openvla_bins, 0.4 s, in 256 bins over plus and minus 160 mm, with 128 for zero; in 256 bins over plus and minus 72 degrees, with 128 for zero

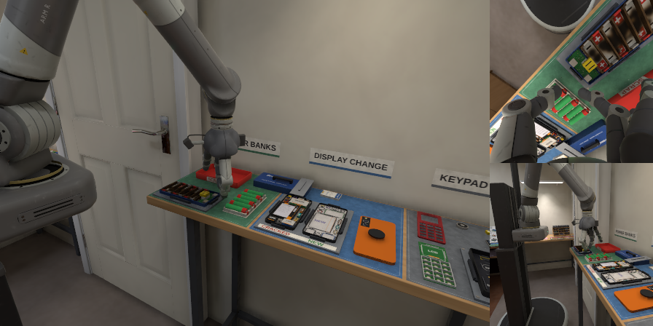R -66 66 805, -2 92 38, -26 -38 89, 29, tips 0 -30 174, 30 122 159, 0 22 175, -30 122 159. Base. Camera 406, 2 -94 -35

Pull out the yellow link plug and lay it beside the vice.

99 127 140 128 179 147 0 128 134 126 128 127 129 128 119 126 128 127 129 128 128 128
